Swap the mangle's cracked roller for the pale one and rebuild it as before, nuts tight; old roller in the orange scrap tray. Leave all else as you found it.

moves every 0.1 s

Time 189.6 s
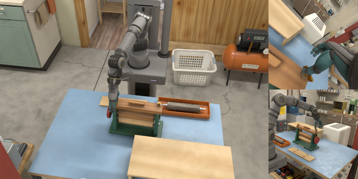C543 R472737476500600500477501403050t513503604i520566605m505565605e507675572

Rt502513500
Rt500516500
Rt500518500
Rt499519499
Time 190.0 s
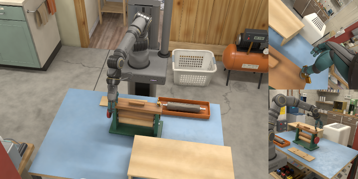C543 R472737476500600501477501403049t516504605i520566605m505565605e506676572

Rt498520499
Rt498520498
R497499497t497520498
Rt496520497
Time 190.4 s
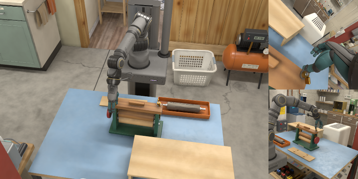C543 R472737476500600500476501403043t516510605i520566605m505565605e506676572

hold
R497499498t495518497
R502497501
R505495504t495517497
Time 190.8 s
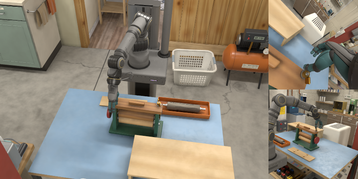C543 R472737476500600500476500403040t515513605i520566605m505565605e507675572

R505490504
R502485502t496511497
R499480501t496505498
R498480500t496498500
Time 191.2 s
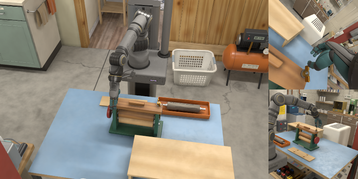C543 R474733477500600500476500403025t511528602i520566605m505565605e507674575

R499485500t501488502
Rt503486503
hold
Rt502494501
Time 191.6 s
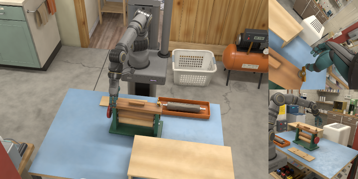C543 R474730477500600500476500403037t512516604i520566605m505565605e507673575

hold
Rt500499500i500499500
R500494503t500494500i500505500m500505500
R502487507t500489500i500510500m500511500
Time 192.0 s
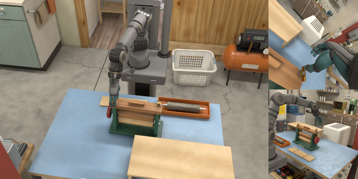C543 R474729478500600500476500403044t513511605i520568605m505568605e507673576

R507477518500499500500t500484500i500515500m500516500
R512471529500498500500t500484500i500513501m500516500
R517467540500498500500
R518467547500498500500i500505500
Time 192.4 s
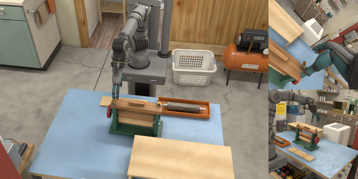C543 R479719488500600499478499402078t513494605i520583606m505585606e506669586

R518470548500498500500
R516474544500497500500
R512482532
R507490518
